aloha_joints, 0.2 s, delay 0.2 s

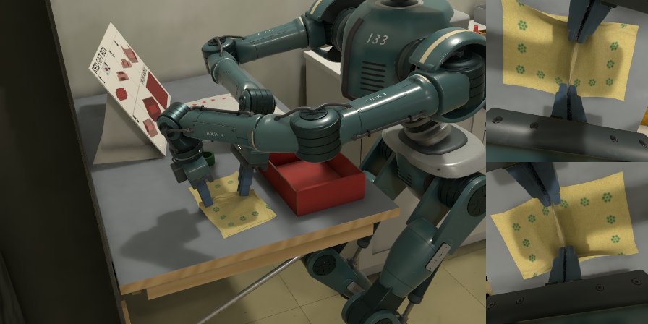R joints 81 16 -91 104 -112 89 -90, 422 4 808, 22 -1 -98, -2 -100 0, 2. L joints 83 4 -89 57 94 -94 -129, 511 7 810, -22 0 -98, 2 100 -1, 3. Torso joints 297. Base. Camera 785 1030 1488, -29 -82 -49, -93 37 -7
[1.447, 0.076, -1.555, 0.992, 1.638, -1.640, -2.246, 0.03, 1.408, 0.276, -1.591, 1.817, -1.957, 1.547, -1.576, 0.02, 0.297, 0.000, 0.000, 0.000]

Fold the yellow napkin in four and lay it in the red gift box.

[1.516, 0.084, -1.534, 1.013, 1.685, -1.698, -2.226, 0.04, 1.473, 0.275, -1.531, 1.834, -1.876, 1.609, -1.579, 0.04, 0.299, 0.000, 0.000, 0.000]
